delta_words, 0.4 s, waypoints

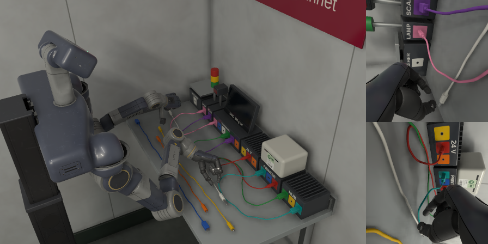R 78 1059 1107, 26 70 -66, 94 -2 34, 5, tips 15 32 124, 16 61 126, 7 44 75, -10 40 66, -21 39 60. L -109 1041 1628, -20 71 68, -95 2 -30, 5, tips 15 -32 124, 16 -61 125, 6 -44 74, -9 -40 66, -22 -39 59. Base. Camera 1091, -3 57 82, 100 5 0

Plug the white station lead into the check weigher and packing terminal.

R right 5 down 20 near 10 tipaway 0 open 1t500500500i500500500m500500499r500500500l500500499 L down 24 close 1t500500500i500500501m500500500r500500500l500500500 B500500500
